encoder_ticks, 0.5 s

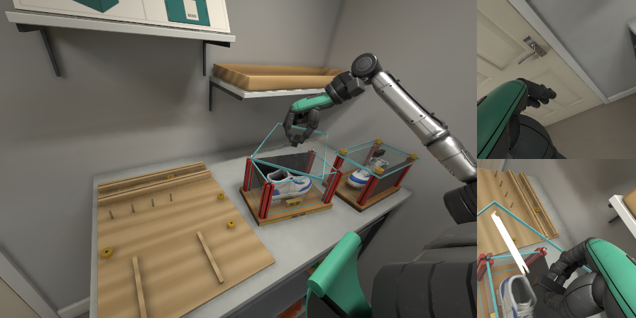R joints 133 104 -97 94 104 -85 -31, 390 -540 260, 2 1 -100, 91 41 2, 11, tips 15 33 124, 24 58 125, 7 59 125, -10 43 56, -22 42 51. L joints 91 66 -38 116 79 -106 40, 445 285 371, 0 1 -100, -100 0 0, 96, tips 15 12 123, 21 -106 124, 4 -106 125, -13 -107 122, -28 -104 102. Torso joints 235. Base. Head -42 26. Camera 130 -62 489, 61 -60 -52, -66 -75 9
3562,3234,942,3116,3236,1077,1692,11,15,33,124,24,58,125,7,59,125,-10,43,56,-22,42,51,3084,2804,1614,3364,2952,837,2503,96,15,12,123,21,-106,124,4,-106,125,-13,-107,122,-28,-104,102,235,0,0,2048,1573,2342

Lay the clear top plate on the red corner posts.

3549,3297,924,3198,3075,1168,1931,0,18,55,116,22,48,122,6,48,120,-10,43,56,-21,42,50,3082,2806,1615,3365,2953,839,2503,96,15,12,123,21,-106,124,4,-106,125,-13,-107,122,-28,-104,102,235,0,0,2048,1574,2342
